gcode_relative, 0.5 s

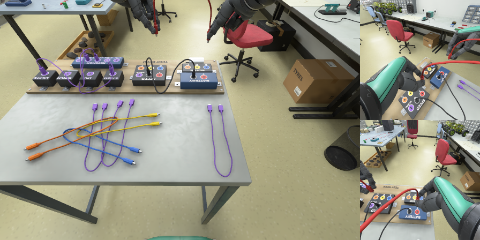R 659 -90 203, 15 51 -84, 96 -26 1, 0, tips 14 36 125, 16 58 126, 6 45 63, -10 43 56, -22 42 51. L 685 78 206, -28 -47 -84, -86 52 -1, 0, tips 14 -37 125, 15 -59 127, 7 -45 64, -10 -43 57, -22 -42 51. Base. Head 0 40. Camera 161 0 401, 64 0 -77, 0 -100 0

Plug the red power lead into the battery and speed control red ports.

T1 G91 G1 X0.0 Y0.0 Z0.0 A0.0 B0.0 C0.0 S0.0
T2 M100 (thumb) -1.4 0.4 0.1
